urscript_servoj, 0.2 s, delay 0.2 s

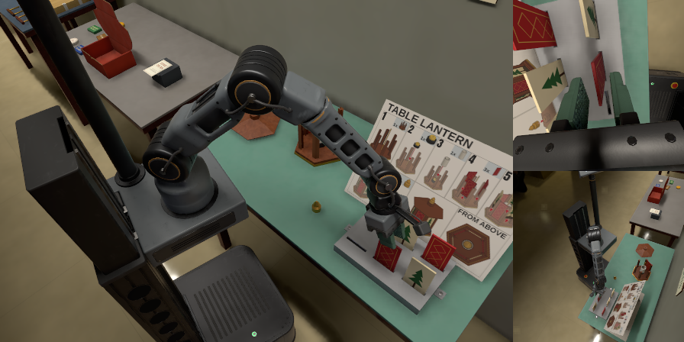R joints 42 41 99 -27 26 -122, 431 -379 951, 8 -33 -94, -97 -23 0, 28. Torso joints 585. Base. Camera -14 -669 1754, 26 62 -74, 86 -49 -11
servoj([0.7260, 0.7148, 1.7280, -0.4681, 0.4519, -2.1357])
rq_move(179)
set_torso([0.585])
set_base([0.000, 0.000, 0.0000])

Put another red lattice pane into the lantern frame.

servoj([0.7193, 0.7751, 1.7135, -0.5110, 0.4211, -2.0834])
rq_move(206)
set_base([0.000, 0.000, 0.0002])
